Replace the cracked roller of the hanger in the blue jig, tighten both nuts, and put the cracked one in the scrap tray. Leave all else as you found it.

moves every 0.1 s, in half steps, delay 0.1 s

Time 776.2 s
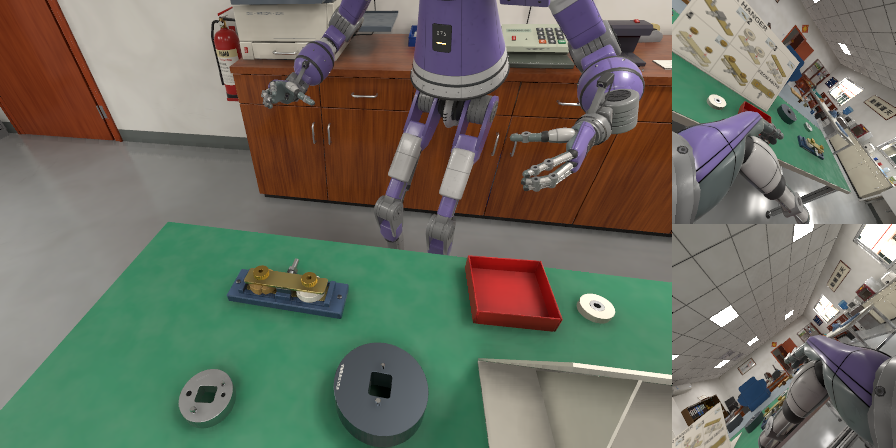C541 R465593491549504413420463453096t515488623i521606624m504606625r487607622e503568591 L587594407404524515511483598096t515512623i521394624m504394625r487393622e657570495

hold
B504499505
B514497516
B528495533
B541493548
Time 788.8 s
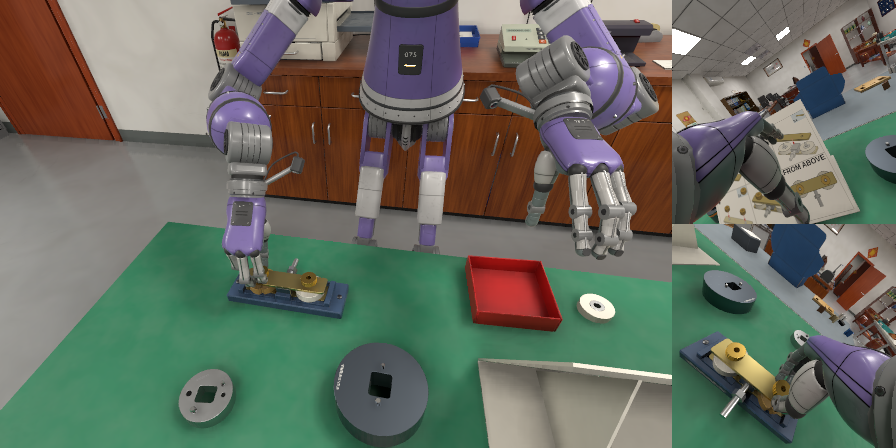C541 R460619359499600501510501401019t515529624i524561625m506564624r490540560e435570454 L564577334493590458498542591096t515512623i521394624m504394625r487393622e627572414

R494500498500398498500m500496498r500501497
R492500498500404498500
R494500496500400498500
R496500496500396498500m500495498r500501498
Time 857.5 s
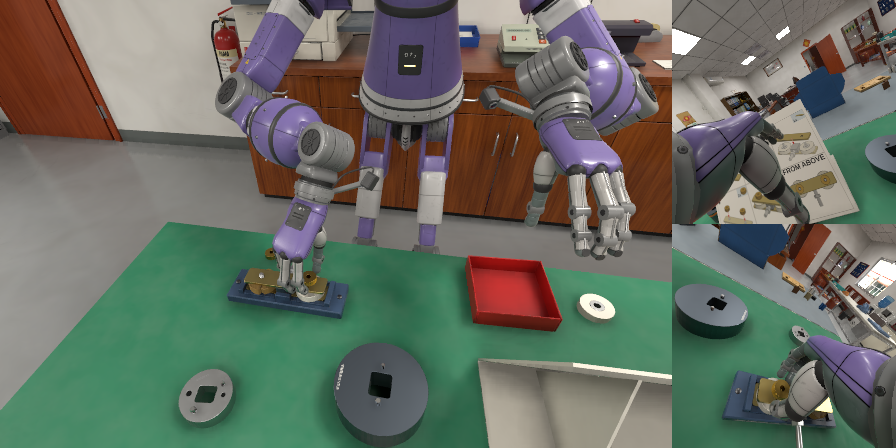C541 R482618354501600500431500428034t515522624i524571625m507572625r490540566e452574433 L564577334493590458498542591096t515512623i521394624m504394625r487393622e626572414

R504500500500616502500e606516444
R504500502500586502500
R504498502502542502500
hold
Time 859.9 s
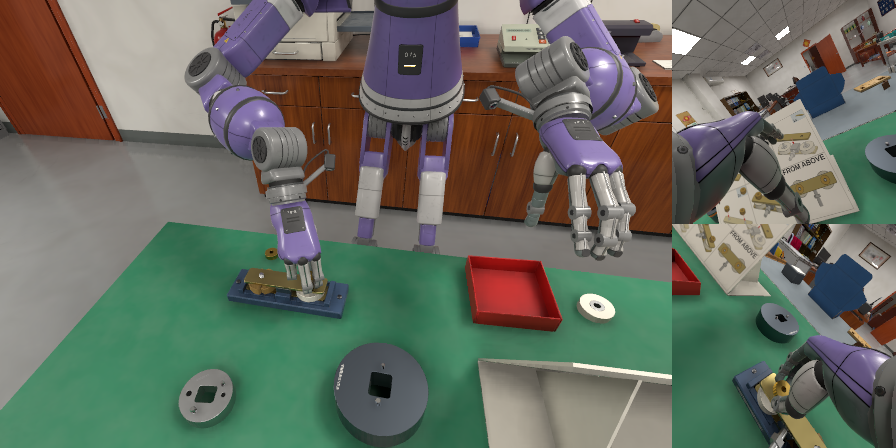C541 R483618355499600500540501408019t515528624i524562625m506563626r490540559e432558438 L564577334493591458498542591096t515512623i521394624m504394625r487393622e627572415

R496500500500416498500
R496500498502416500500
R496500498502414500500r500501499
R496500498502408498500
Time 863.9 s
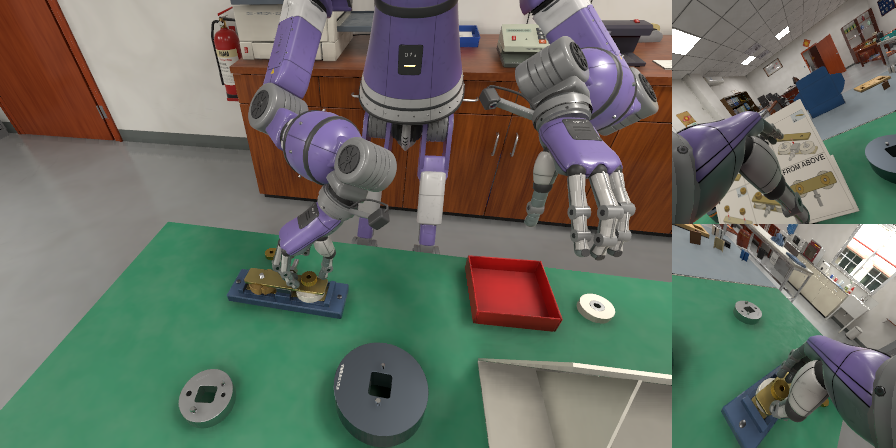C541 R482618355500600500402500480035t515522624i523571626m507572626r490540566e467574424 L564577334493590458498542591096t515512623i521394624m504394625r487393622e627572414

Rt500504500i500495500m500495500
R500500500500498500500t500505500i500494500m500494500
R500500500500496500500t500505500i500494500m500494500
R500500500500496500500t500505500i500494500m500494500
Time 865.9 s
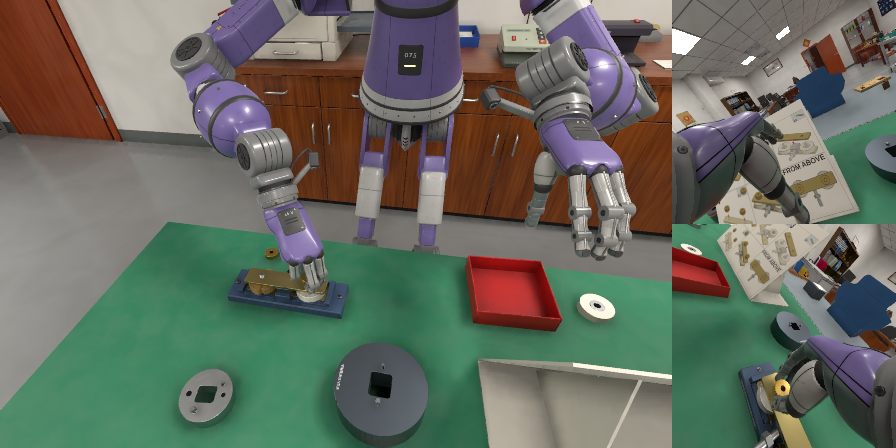C541 R482618355499600501558501418019t515529624i524562625m506564625r490542556e430552435 L564577334493590458498542591096t515512623i521394624m504394625r487393622e627572414

R496500500500418498500r500501499
R498502500502416500500
R498502500502410500500
R500500500502396500500
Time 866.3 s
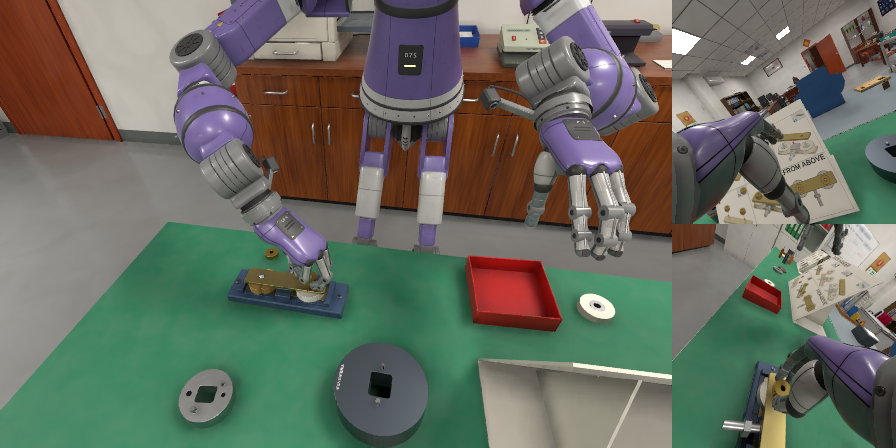C541 R482618355499600500594501466019t515529624i524563625m506564625r490543556e436552427 L564577334493590458498542591096t515512623i521394624m504394625r487393622e627572414

R500500500502388498500
R500502500502384500500
R500500500500400500500
R500500500502442500500
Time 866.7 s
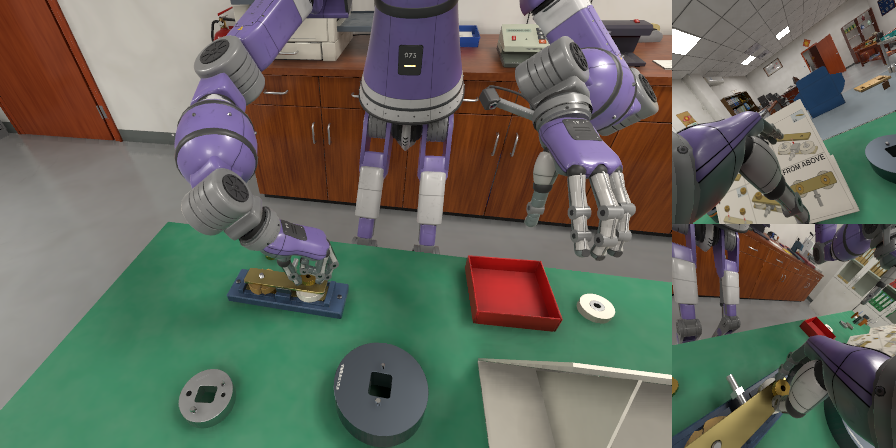C541 R482618355501600499591500541019t515529624i524562625m506564625r490543555e455550410 L564577334493591458498542591096t515512623i521394624m504394625r487393622e626572414

R500500500502480502500
hold
hold
R500500500500504500500t500510497i499495498m500494498
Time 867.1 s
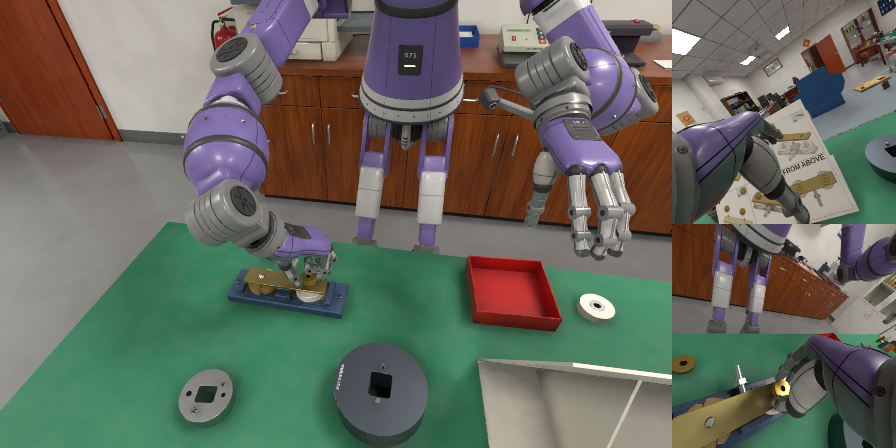C541 R482618355500600500587500549019t515529624i524562625m506564625r490543555e459549408 L564577334493590458498542591096t515512623i521394624m504394625r487393622e626572414

R500500500500508500500t500502500i500499500m500499500
R500500500500516500500t500499500i500501500m500501500
R500500500500528500500t500499500i500502500m500502500e464500520
R500500500500560500500t500499500i500502500m500502500
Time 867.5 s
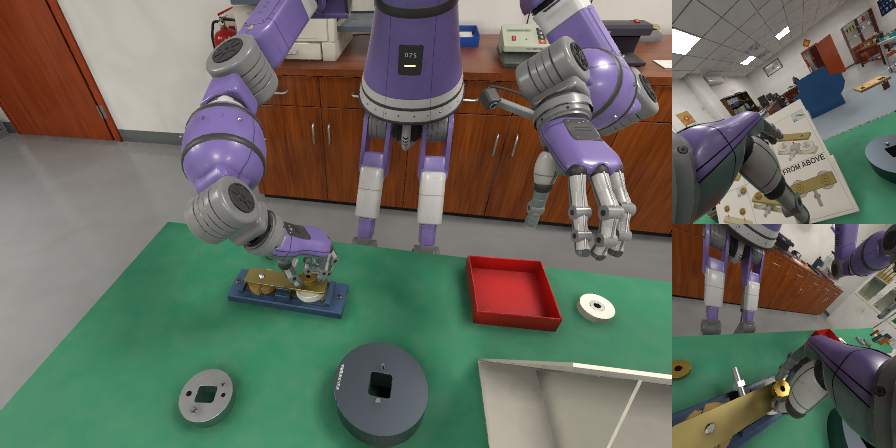C541 R482618355500600500592500539023t515527625i525564625m506565626r490543555e454549410 L564577334492590458498542591096t515512623i521394624m504394625r487393622e627572414

R498500500498592500500t500498500i500503500m500502500
R498500500498610500500t501494500i499507500m500505500r500499503
R498498500498612500500t500496500r500499505e418502582
R502500500498604498500i499504500r500499506
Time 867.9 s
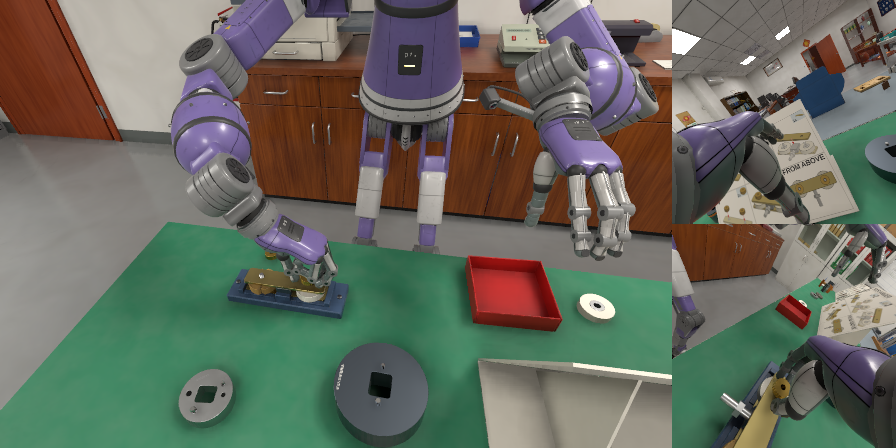C541 R482618354498600501595502469033t515522625i524571626m507570626r490542558e437551426 L564577334492590458498542591096t515512623i521394624m504394625r487393622e627572414

R502500502498594498500r500499506
R502500502498586498500r500499505e474512546
R502498500498582498500
R502500500498584498500r500499502e502536532
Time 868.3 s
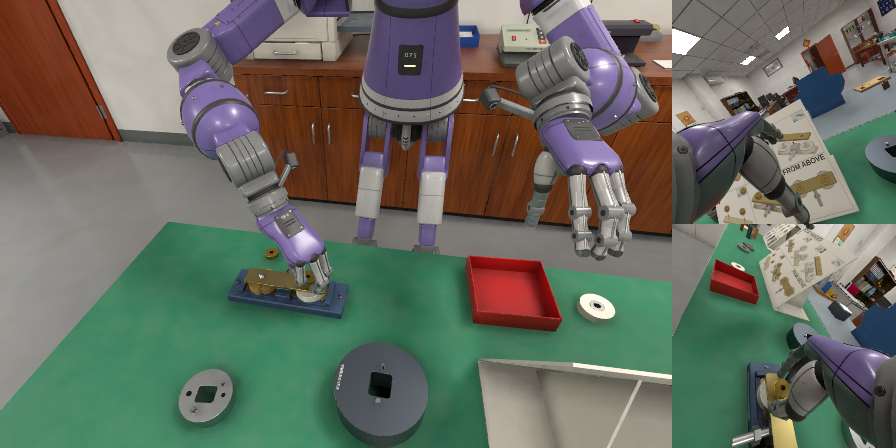C541 R482618355499600501558501418034t515522625i524572626m507571626r490541565e430553435 L564577334493591458498542591096t515512623i521394624m504394625r487393622e627572414

R502498498498588500500
R502500498498598500500
R500500498498608500500
R500500498498614502500
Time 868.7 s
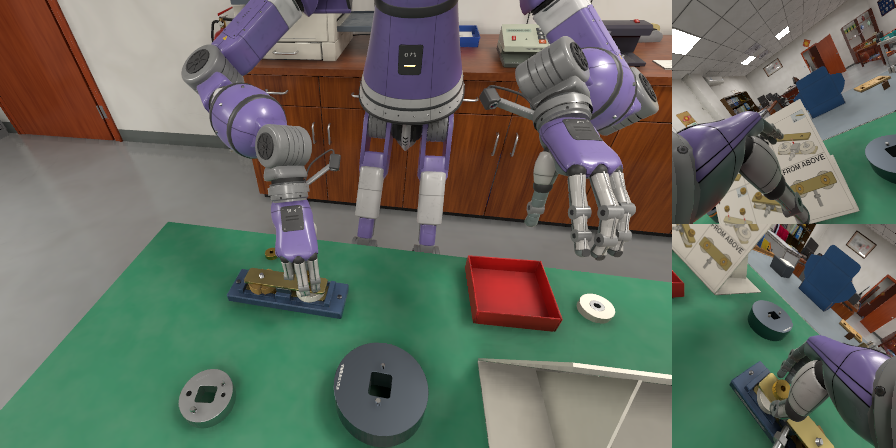C541 R482618355501600501493501400034t515522625i524572626m507571626r490540566e436563438 L564577334493591458498542591096t515512623i521394624m504394625r487393622e627572414

R500500498500618502500e580552462
R500500500500616502500
R500500500500614502500
R500502502502616502500
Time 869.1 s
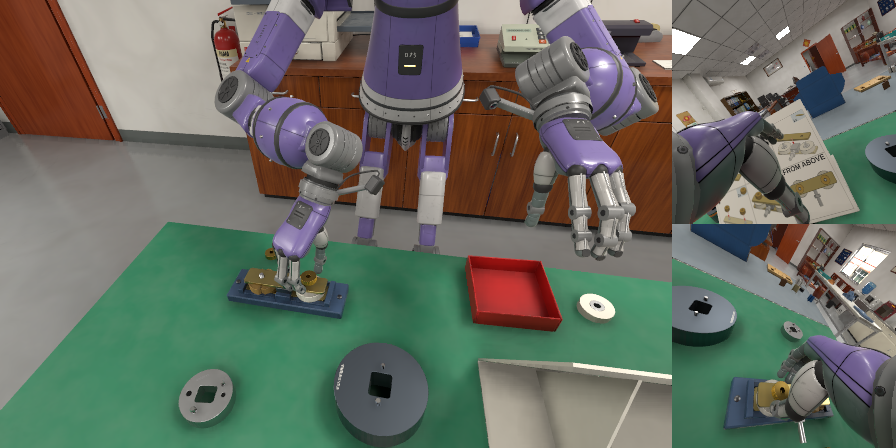C541 R482618354502600499421501439034t515522625i524572626m507571626r490540566e454573430 L564577334493591458498542591096t515512623i521394624m504394625r487393622e626572414

R502502504502598502500e590508450
R504502504502558502500
hold
R500500502502502502500
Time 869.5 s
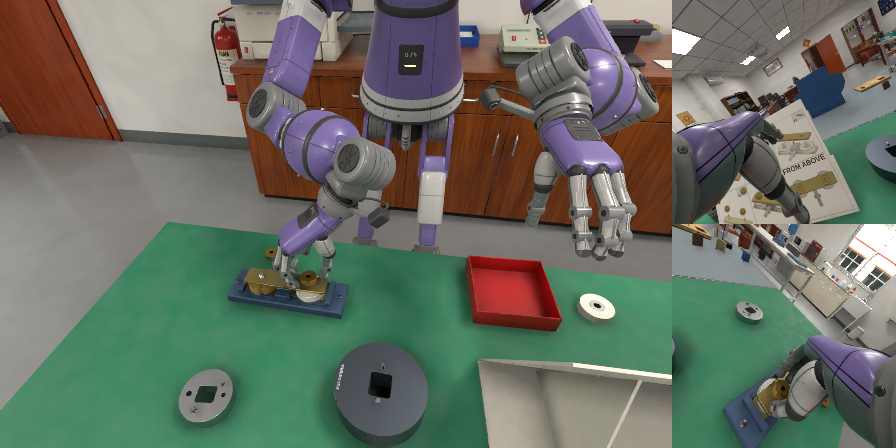C541 R482618355501600499402500480034t515522625i524572626m507571626r490540566e466574424 L564577334493590458498542591096t515512623i521394624m504394625r487393622e627572414

hold
hold
R500502500502498500500t500505500i500495500m500495500
R500500500500496500500t500506500m500494500
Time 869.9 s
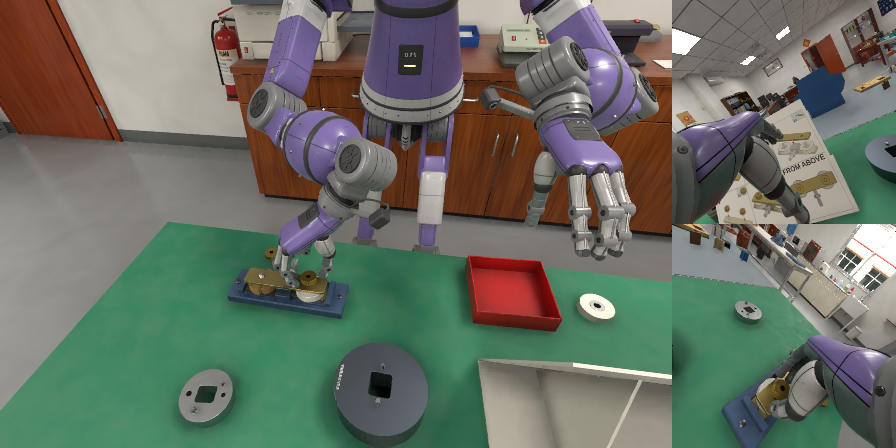C541 R482618355500600500402500479032t515523625i524571626m507570626r490540566e466574423 L564577334493590458498542591096t515512623i521394624m504394625r487393622e627572414

R500500500500496500500i500494500m500494500
R500500500500496500500t500505500i500494500m500494500
R500500500500494500500t500505500i500494500m500499500
R500500500500494500500t500504499i500498499m500498499
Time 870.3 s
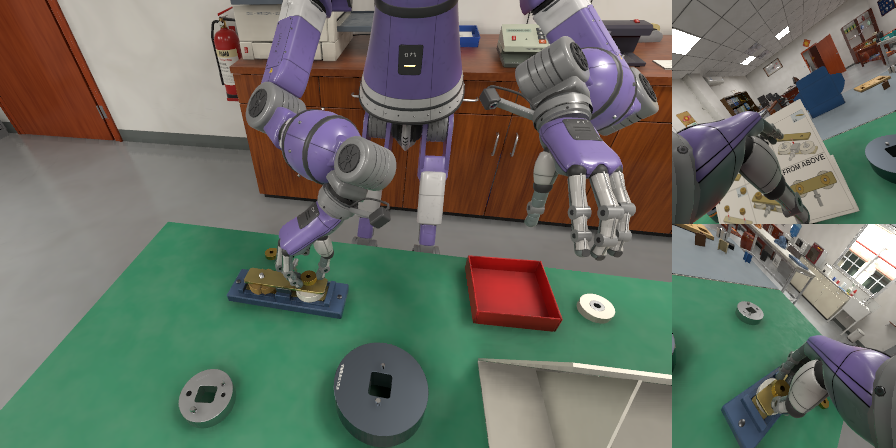C541 R482618355500600500403500476022t515528625i524565626m507564626r490540566e465574424 L564577334493590458498542591096t515512623i521394624m504394625r487393622e627572414

R500502500500492500500t501510497i499496498m500495497r500501498
R500502500500482500500t501515495i499493497m499492496r500500497
R500500498500444500500t501512497i499494499m500494498r500500497
R500500498500406500500r500500497
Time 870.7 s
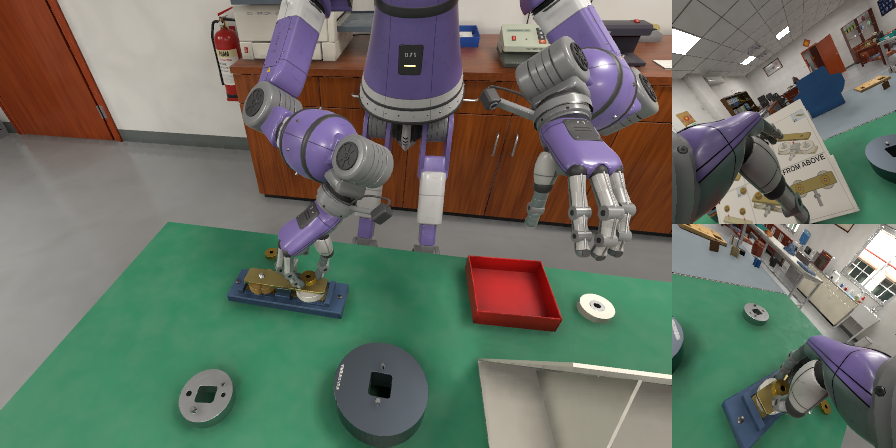C541 R482618354500600500409500458020t515529624i524564625m506564625r490540563e460574426 L564577334492591458498542591096t515512623i521394624m504394625r487393622e627572414

R498500500502388500500t500512497i499495499m500494498r500500497e400472550
R500500500502386500500t501514496i499494498m500493497r500500497
R500500500502384498500t500515495i499493497r500500497
R500500502500386498500t500516495m500493497r500501497e420446534
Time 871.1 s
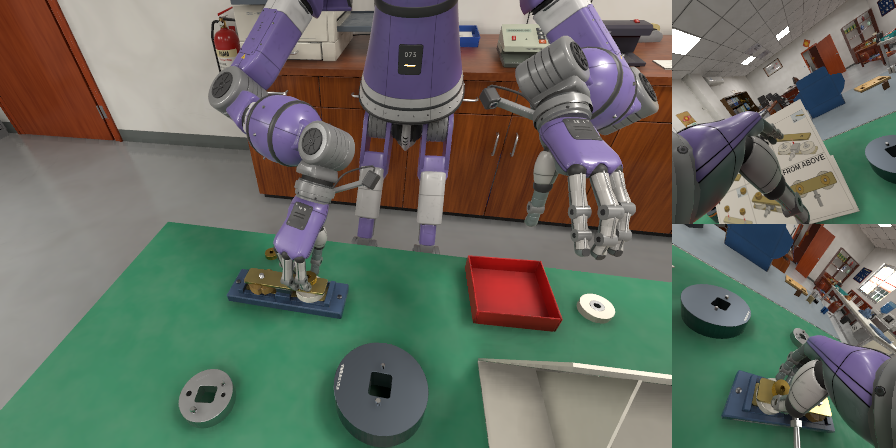C541 R482618354499600501469500405019t516529624i524564625m506563625r490540559e441567436 L564577334492590458498542591096t515512623i521394624m504394625r487393622e627572415

R500500502500388498500
R500502502502394498500m500492497r500501498e452434498
R500500500502404498500
R498500500500416496500
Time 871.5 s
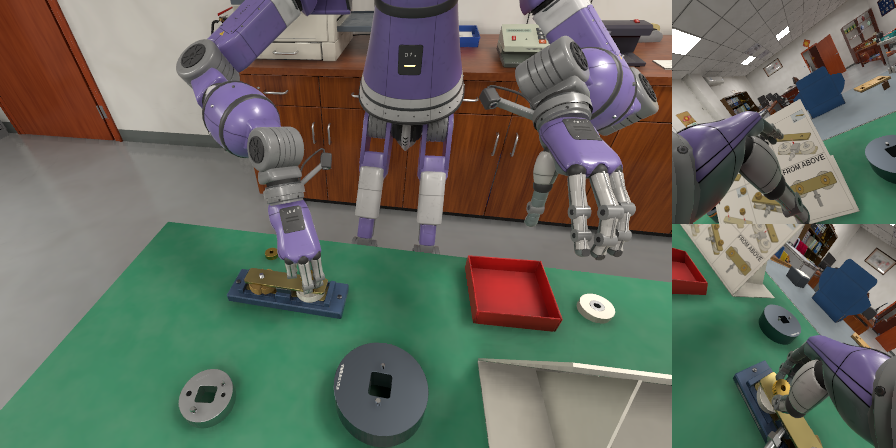C541 R482618355499600501543501410019t515530624i524564625m506564625r490542557e431554437 L564577334493590458498542591096t515512623i521394624m504394625r487393622e627572414

R498500500500420498500r500501499
R498500498502418500500
R500500498502416500500
R500500500502410498500
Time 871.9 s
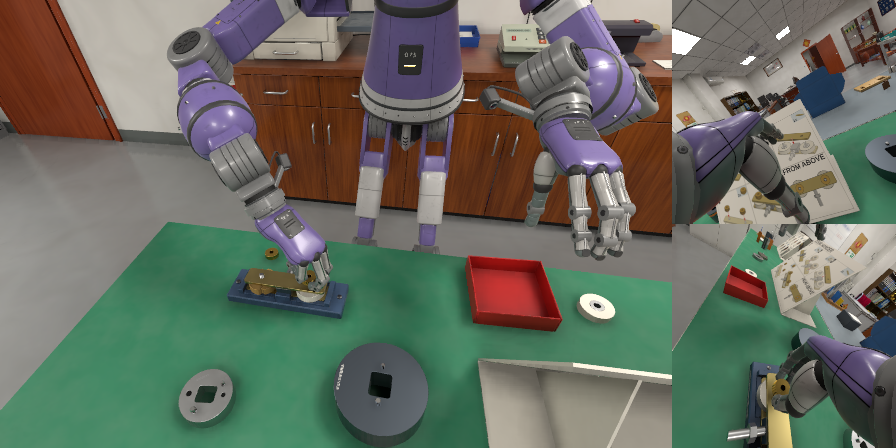C541 R482618355499600500586501449019t516530624i524564625m506564625r490543556e433551430 L564577334493590458498542591096t515512623i521394624m504394625r487393622e627572414

R500500500500400498500
R500502500500390500500
R500502500500386500500
R500500500502394502500
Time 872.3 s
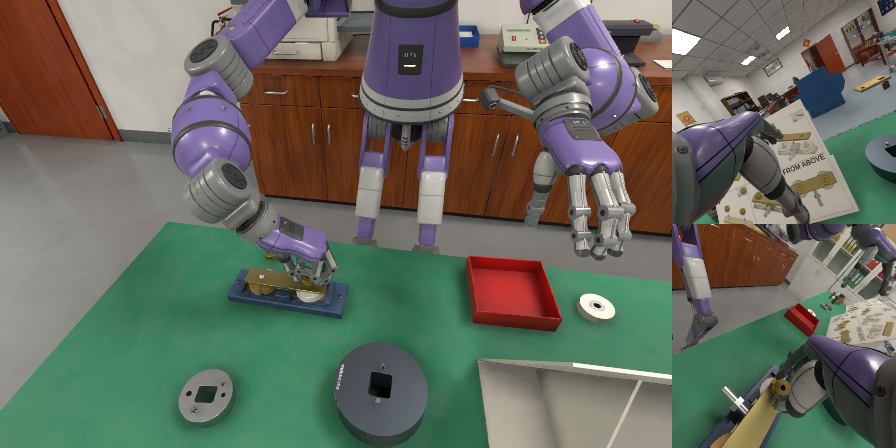C541 R482618354501600499597499522019t516530624i524564625m506564625r490543556e449551415 L564577334493590458498542591096t515512623i521394624m504394625r487393622e626572414

R500500500502434502500
hold
R500500502500496502500
Rt499510497i499495499m500495498r500501500
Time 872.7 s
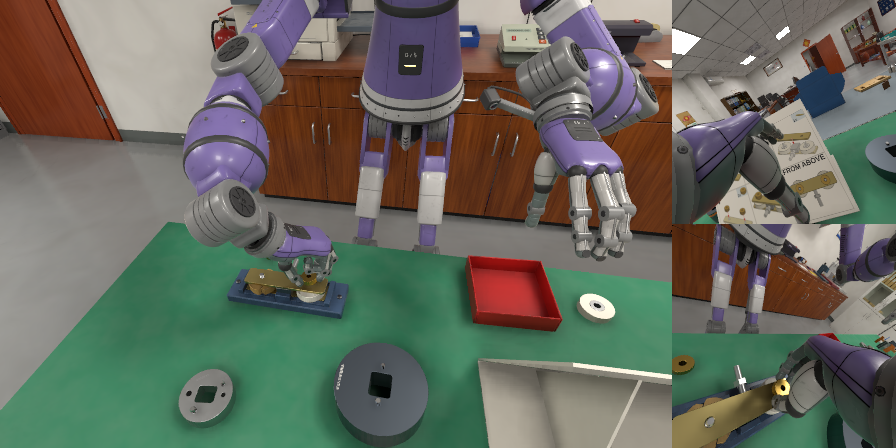C541 R482618354501600500587499549019t516530624i524564625m506564625r490543556e459549408 L564577334493590458498542591096t515512623i521394624m504394625r487393622e626572414

Rt499511497m500494498
Rt500509498i499496499m500496499
R500500500500504500500t500503500i500499500m500499500r500499500
R500500500500510500500t501500500i500501500m500501500
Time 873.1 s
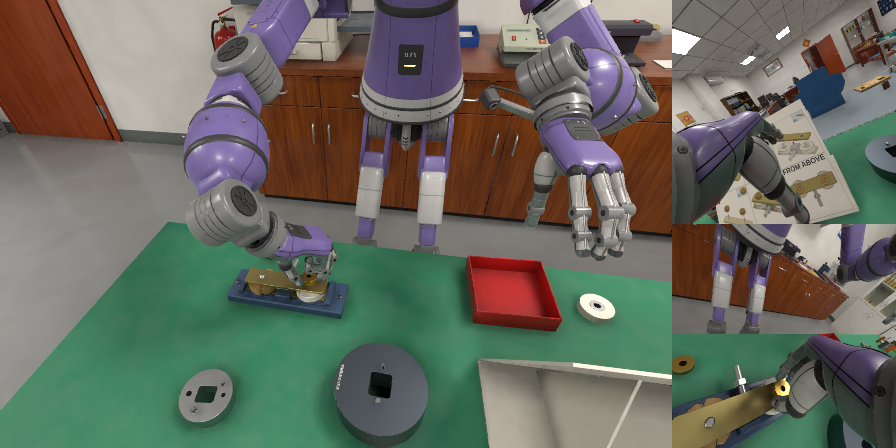C541 R482618355500600500587500549021t515528624i524564625m506564625r490543556e459549408 L564577334493590458498542591096t515512623i521394624m504394625r487393622e627572414

R498500500500516500500t500499500i500502500m500501500
R498500500500530500500t500499500i500502500m500502500e458502524
R500500500500564502500t500498500i500503500m500503500
R498500500498596502500t500496500i500505500m500506500r500499502
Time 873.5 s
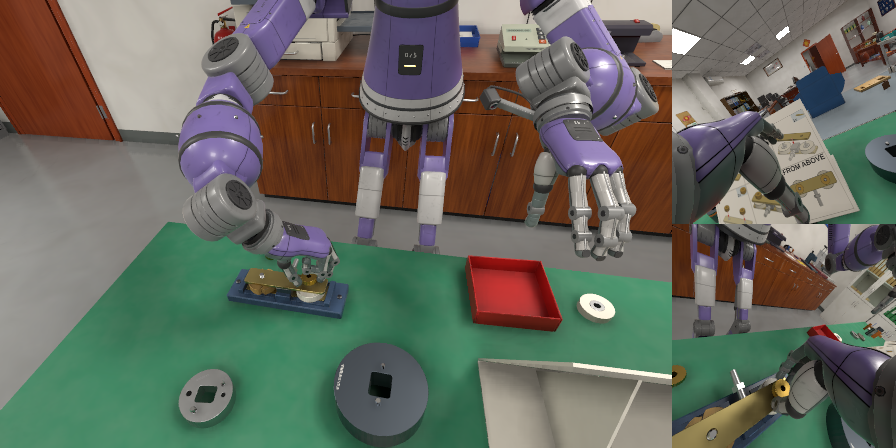C541 R482618354499600501597501525025t515527625i524567625m506566625r490542556e450550413 L564578334492591458498542591096t515512623i521394624m504394625r487393622e627572414

R498500502498610500500t500496500r500499505e404510590
R498498500498610498500r500498506
R502498500498600498500r500499506
R502500500498590498500i499500500r500499505
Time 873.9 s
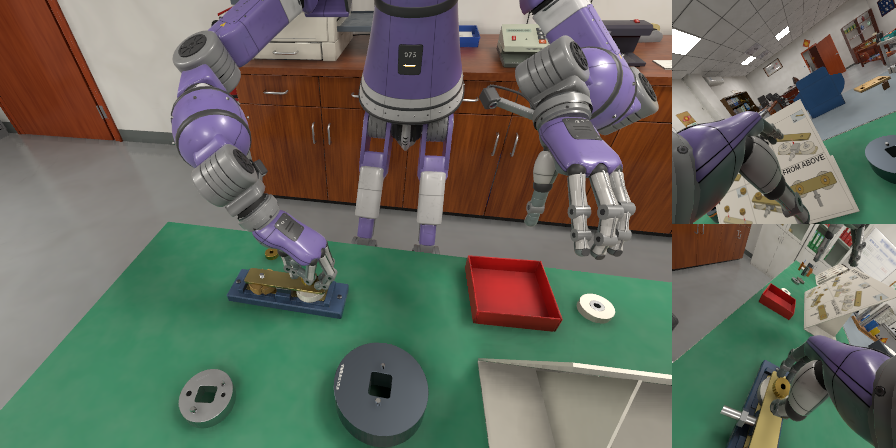C541 R482618355498600501587502451033t515523624i524571625m506571625r490540562e434551429 L564577334492590458498542591096t515512623i521394624m504394625r487393622e627572415

R504500502498582498500e476514544
R504500502498582498500r500500502e494542546
R502500500498584498500
R498498498498592500500
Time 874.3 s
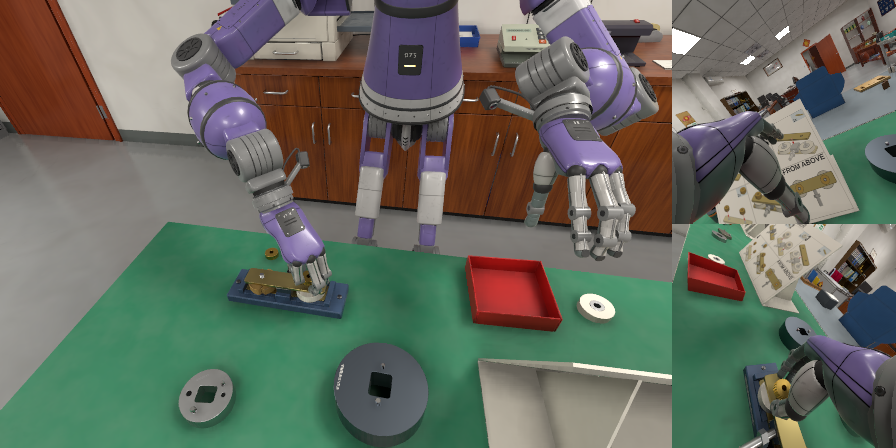C541 R482618355500600501544501410033t515523624i523571625m506571626r490540565e431556438 L564577334492590458498542591096t515512623i521394624m504394625r487393622e627572414

R500498498498604502500
R500500498498614502500
R500500498498618502500
R500500498498616502500
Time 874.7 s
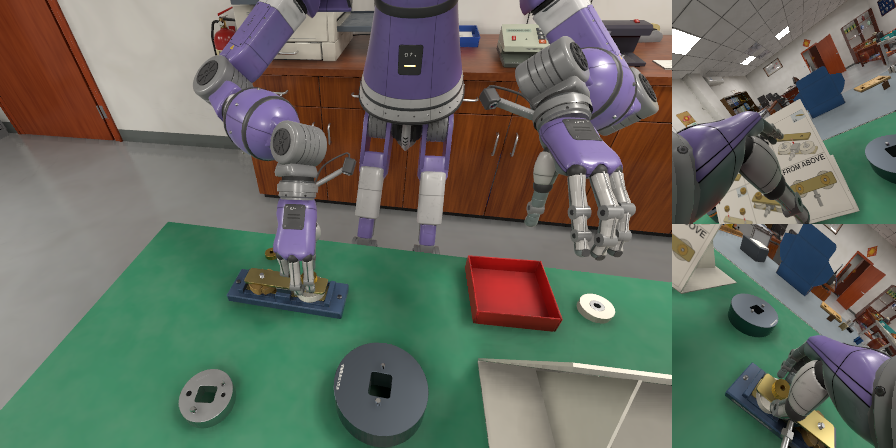C541 R482618355501600500468501405033t515523624i523571625m506571626r490540566e441568437 L564577334493590458498542591096t515512623i521394624m504394625r487393622e627572414

R500500500500616502500
R502500500500618502500
R502502502502616502500e608516442
R502502502502590502500
